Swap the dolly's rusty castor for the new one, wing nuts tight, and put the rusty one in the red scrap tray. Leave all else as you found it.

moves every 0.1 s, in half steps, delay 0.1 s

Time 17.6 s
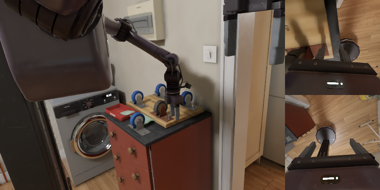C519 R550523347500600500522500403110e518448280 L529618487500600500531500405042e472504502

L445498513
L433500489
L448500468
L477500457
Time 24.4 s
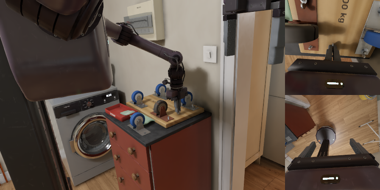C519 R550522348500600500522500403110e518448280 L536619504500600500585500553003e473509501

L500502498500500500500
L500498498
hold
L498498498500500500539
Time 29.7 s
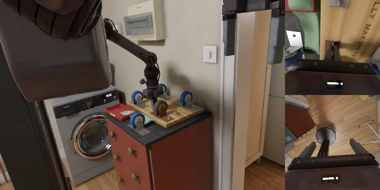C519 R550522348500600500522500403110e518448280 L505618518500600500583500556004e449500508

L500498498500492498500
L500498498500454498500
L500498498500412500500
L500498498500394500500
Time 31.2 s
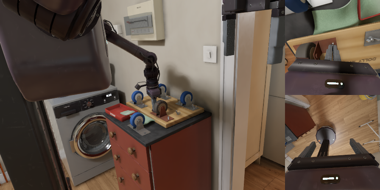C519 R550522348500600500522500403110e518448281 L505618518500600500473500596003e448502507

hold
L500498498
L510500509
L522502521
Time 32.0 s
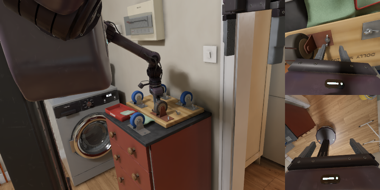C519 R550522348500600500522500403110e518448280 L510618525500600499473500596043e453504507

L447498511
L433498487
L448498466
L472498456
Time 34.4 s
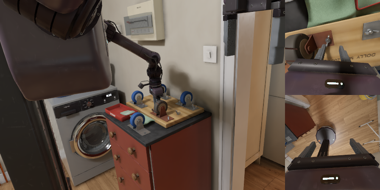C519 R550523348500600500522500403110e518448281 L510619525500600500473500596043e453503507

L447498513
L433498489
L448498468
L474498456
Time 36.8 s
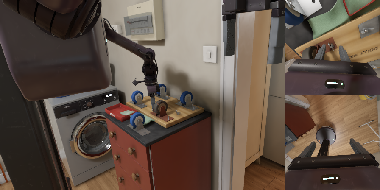C519 R550522348500600500522500403110e518448281 L505613518500600500507500600042e445499508

L500520498502606500500
L498504498502606500500
L498498498500606500500
L498498498500606500500
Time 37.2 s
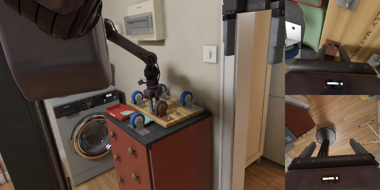C519 R550522348500600500523500403110e518448280 L505618518500600500578500563042e449500508

L498498498500606500500
L500498498500600500500
L500498498500562500500
hold
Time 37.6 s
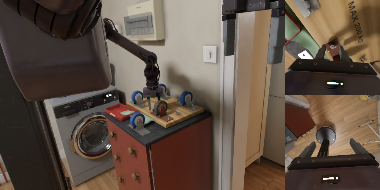C519 R550522348500600500522500403110e518448280 L505618518500600500599500488042e449500508

L497498496500502498500
hold
hold
L498498498502500500460
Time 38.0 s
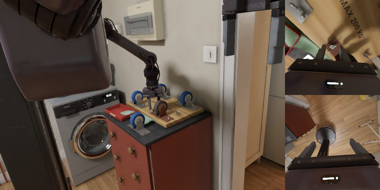C519 R550522348500600500523500403110e518448280 L505618518500600500598500479042e449499508

L498498498502500500460
L498498498500500500460
hold
L499496496500500500460
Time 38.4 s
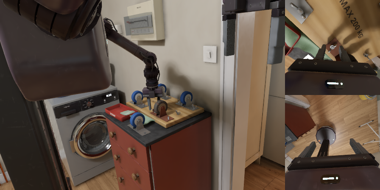C519 R550522348500600500522500403110e518448280 L505618518500600500598500479040e449499508

hold
L500498498
L500498498
L500498498500492500500
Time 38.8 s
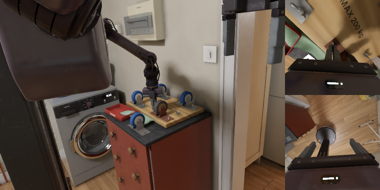C519 R549522348500600500523500403110e518448280 L505618518500600500598500479003e449499508

L500496498500460500500
L500496498500424500500
L498494498500408500500
L498494498500406500500
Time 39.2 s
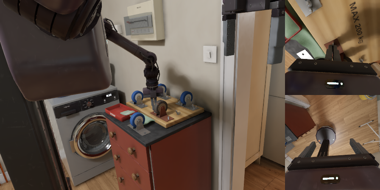C519 R550522348500600500522500403110e518448281 L505618518500600500600500509003e449500508

L498492498500406500500e502500500
L500492498500414500500e502498500
L499492496500448500500e502498500
L497496496500482500500
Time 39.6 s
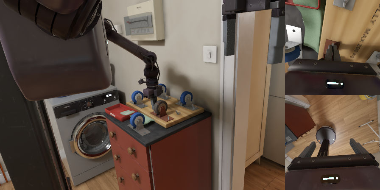C519 R550522348500600500522500403110e518448280 L505617518500600500570500571003e448500508

hold
L498500498
L498496498
L497484496500494500500
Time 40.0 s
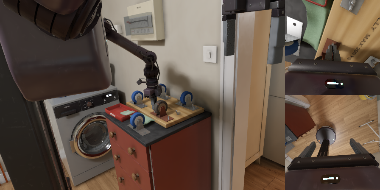C519 R550522348500600500522500403110e518448281 L505617518500600500564500577003e448500508

L500470498500484500500
L513470506502462500500
L529480517500438500500
L545490527500422500500
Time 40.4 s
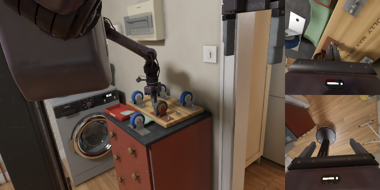C519 R549522348500600500522500403110e518448280 L506612519500600501551499586003e447498508

L554498531500414500500
L552504530500412500500
L543510525500414500500
L525522514502426500500
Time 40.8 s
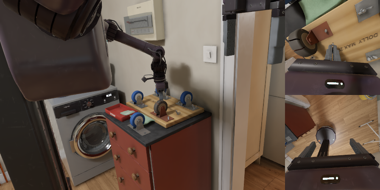C519 R550523348500600500522500403110e518448281 L517612526500600500490500599003e457504506

L507532503502442500500
L498528498502466500500e521516490
L497520496500486500500
L500510498500496498500
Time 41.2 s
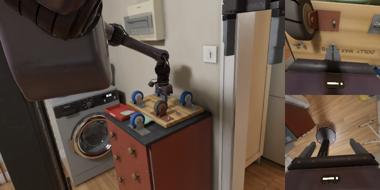C519 R550522348500600500522500403110e518448280 L521618528500600500449500586003e463509504

hold
hold
hold
L500498498500500500540
L500498498500500500540
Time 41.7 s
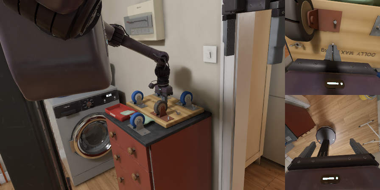C519 R550522348500600500522500403110e518448280 L521620528500600500446500584003e463509503

L500498498502500500540
L498498498502500500540
L498498498500500500540
hold
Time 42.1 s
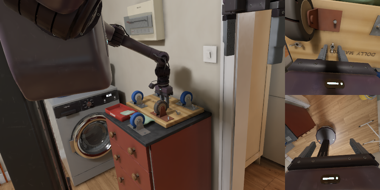C519 R550522348500600500522500403110e518448280 L521620528500600501446499584039e463509503

hold
hold
hold
hold
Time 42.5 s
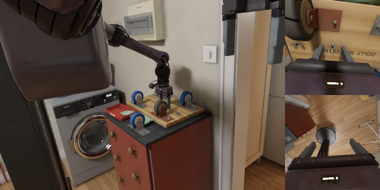C519 R550522348500600500522500403110e518448280 L521620528500600500446500584057e463509503

L497488496
L497474496
L498454498
L497434496
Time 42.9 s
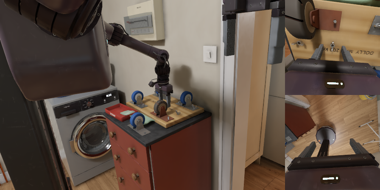C519 R550522348500600500522500403110e518448280 L521617528500600500446500584057e462508504

L497420492
L493412483
L486426464
L478450439
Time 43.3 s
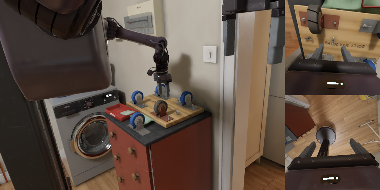C519 R550522348500600500523500403110e518448280 L520599525500600501446500584057e455501507

L475472421
L472490419
L477498433
L484500452
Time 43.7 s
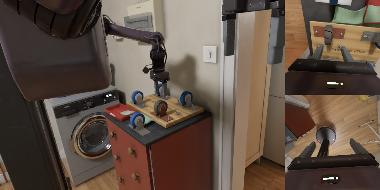C519 R549522348500600500522500403110e518448280 L515594509500600501446499584057e447497508

L491500471
hold
L497498496
hold
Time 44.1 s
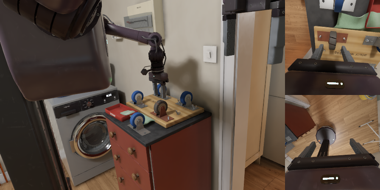C519 R550522348500600500522500403110e518448281 L514594505500600500446500584057e445496508

hold
L497512496
L497528496
L498546498
L500558498
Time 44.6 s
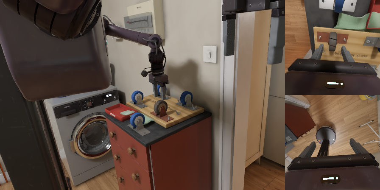C519 R549522348500600500523500403110e518448280 L513597504500600500446500584057e446497508

L498560498e522520496
L498550498e522516496
L499536496500502498500e518512497
L497522496
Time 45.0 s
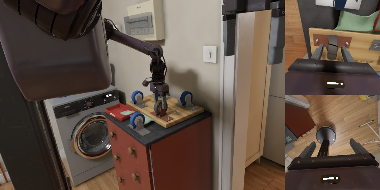C519 R550522348500600500522500403110e518448281 L514610505500600500446500584057e450501507

L498508498
hold
hold
L500498498500500500460
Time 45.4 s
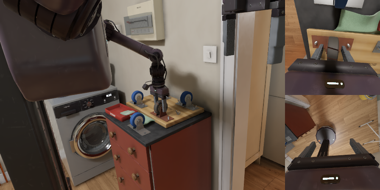C519 R549522348500600500523500403110e518448280 L513613505500600500447500585057e451502507

L500498498500500500460
L499498496500500500460
hold
hold
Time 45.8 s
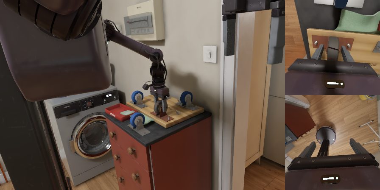C519 R550522348500600500522500403110e518448281 L514613504500600500447500585049e451502507

L498498498500500500460
L498496498500500500490
L498484498500500500490
L498466498500500500490
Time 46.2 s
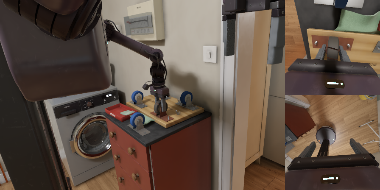C519 R550522348500600500522500403110e518448280 L513613505500600500447500585041e451502507

L500448498
L497432496
L497414496502498500500
L494406501
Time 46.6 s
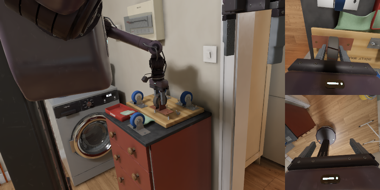C519 R550522348500600500522500403110e518448280 L513601505500600500447500585041e448499508

L472420515500498500500
L446440529498496500500
L426466541500496500500
L415486547500496500500
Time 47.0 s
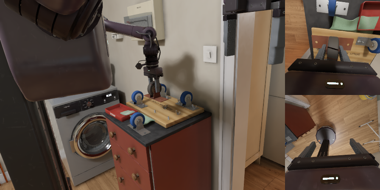C519 R550523348500600500522500403110e518448280 L506586509500600500445500583041e438492508

L411496548500496500500
L415496547
L417496547500498502500
L415494547500496502500
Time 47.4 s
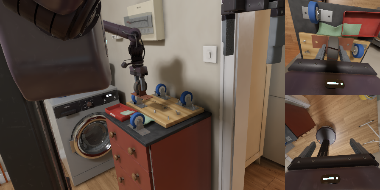C519 R549522348500600500523500403110e518448280 L486586521500600500443500582041e423483505

L413496547502496500500
L413496547502496500500e462478480
L413494547500496500500e466486481
L417498547500496500500
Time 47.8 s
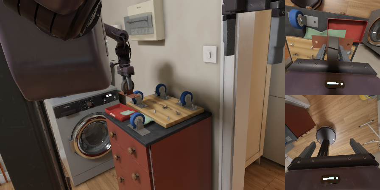C519 R550522348500600500522500403110e518448280 L467586532500600500441500580041e414477500

L426514541
L442528530500498502500
L468534516502496500500
L490530504502498500500
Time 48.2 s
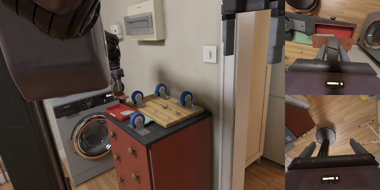C519 R549522348500600500522500403110e518448281 L453591540500600500439500579041e411475498

L498516498
hold
hold
hold
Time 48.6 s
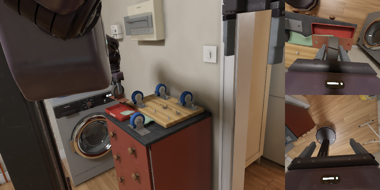C519 R550523348500600500522500403110e518448280 L453595541500600500439500579041e412476499

hold
hold
L485510496
L471528495
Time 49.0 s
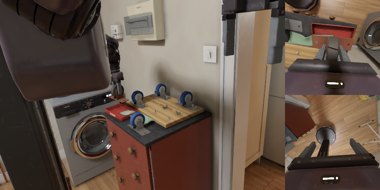C519 R550522348500600500522500403110e518448280 L452595541500600500439500579041e412476499

L471556497
L481578497
L491580497
L498568498500502500500
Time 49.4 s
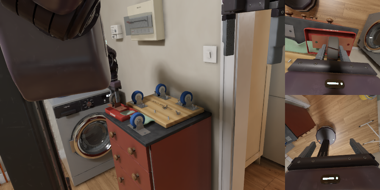C519 R549522348500600500522500403110e518448280 L447610540500600500439500579041e416480502

L499546496
L499524494
L497508496
hold
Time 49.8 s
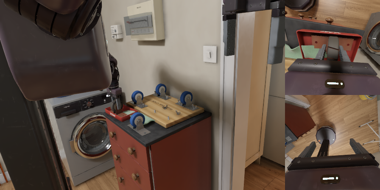C519 R550522348500600500523500403110e518448280 L447619541501600500439501579041e423486505

hold
L500502498
L500504498500500502517
hold
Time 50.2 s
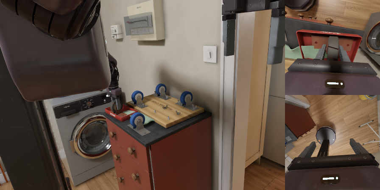C519 R550522348500600500523500403110e518448281 L447619540500600500439500579041e424486505

hold
hold
hold
hold
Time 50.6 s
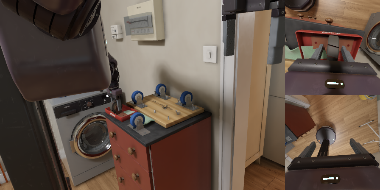C519 R550522348500600500522500403110e518448281 L447620541500600500439500579058e424486505

L499492496
L499478496
L497460496
L497436496
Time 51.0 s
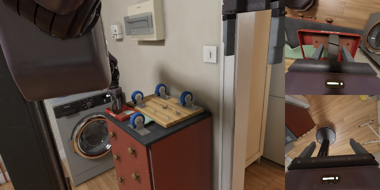C519 R550522348500600500522500403110e518448280 L447617540500600500439500579058e423485505

L499418496
L507412483500502500500e451466474
L520418464e455472473
L534446439498502500500
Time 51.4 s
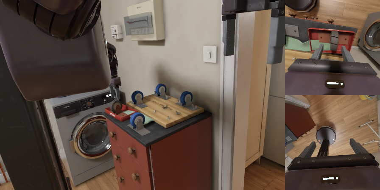C519 R549522348500600500523500403110e518448281 L449599538500600501440500580058e413477500

L546476421498502500500
L554494414500502500500
L554500412500502500500
L552502412
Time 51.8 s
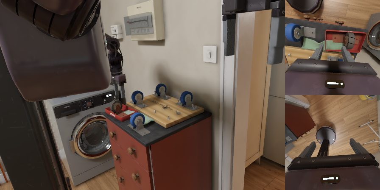C519 R550522348500600500522500403110e518448281 L459594521500600500441500581058e409474497

L552502412500502500500
L552502412
L550502412498502500500
L549502417498502498500
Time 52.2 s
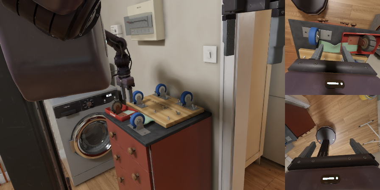C519 R549522348500600500523500403110e518448281 L471595502500600500442499581058e413477500

L546502425500502498500
L535500441500502500500
L522500460
L511498480
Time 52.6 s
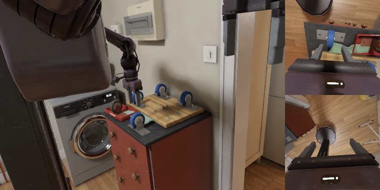C519 R550523348500600500523500403110e518448281 L481596488500600500443500582058e421483504

L501498494
hold
hold
hold
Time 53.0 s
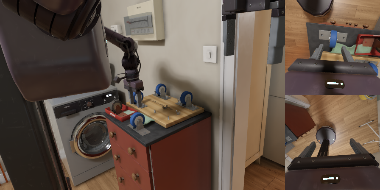C519 R549522348500600500523500403110e518448281 L482596487500600500443500582058e423484505

hold
hold
L498500498
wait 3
L497516496
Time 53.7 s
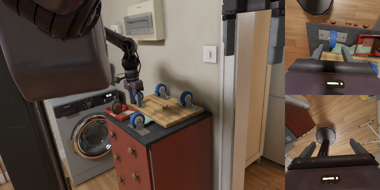C519 R550522348500600500522500403110e518448281 L481596487500600500443500582058e423484505

L497536496500502500500
L498558498500504500500
L496572501500504500500
L496572499502504500500
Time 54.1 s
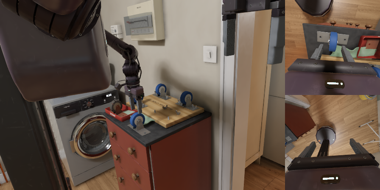C519 R550522348500600500522500403110e518448281 L481606487500600500444500583058e427487506

L496564499502504498500
L495546497
L497528496
L497512496
